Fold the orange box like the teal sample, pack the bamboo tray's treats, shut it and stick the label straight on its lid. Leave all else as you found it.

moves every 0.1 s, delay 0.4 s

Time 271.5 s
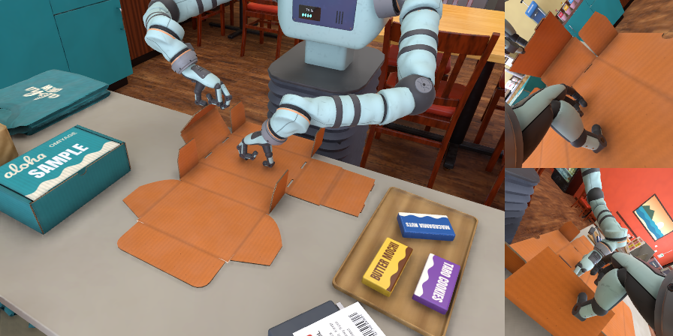C537 R476610460510599495588489453024t513514590i513566592m505536562e435576541 L503642445499600500588501453026t515487590i513434591m505463562e593594449

R492494504 Lt499501501
R498498501 Lt500501501
hold
Li498494504
hold
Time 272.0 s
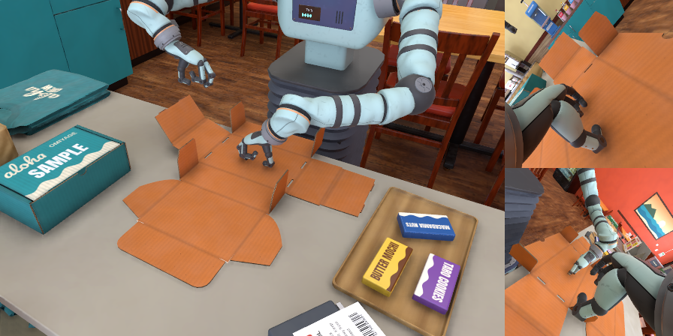C537 R466599465508600496588491453025t513514591i513566592m505536562e431567546 L503642445499600500588501453026t514487590i513434591m505463562e593594449

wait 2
R500500500
Li498493503
hold
Lt499500500
hold
Ri500501502m500500501
Rt501496506i500506508m500501510 Li499493502
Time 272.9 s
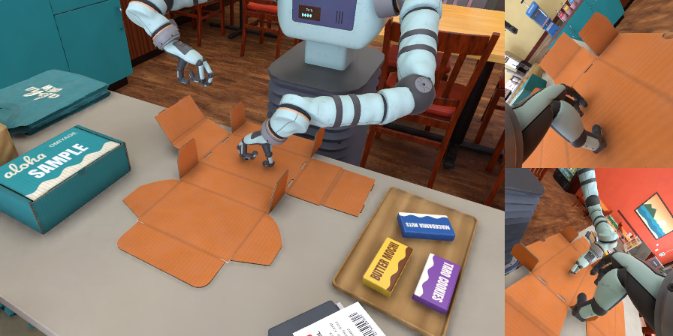C537 R466599465508600496588491453025t513513591i513566592m505536562e431567546 L503642445499600500588501453026t514487591i513435592m505463562e593594449

Rt502488512i501514513m499509527
Rt500480512i503518510m498533539
Rt501481507i504514505m499550532
Rt499487501i504506501m500539516
Rt499494499i502504499m500523502
Rt498498499m500511499
Rm500507500
Ri500501500
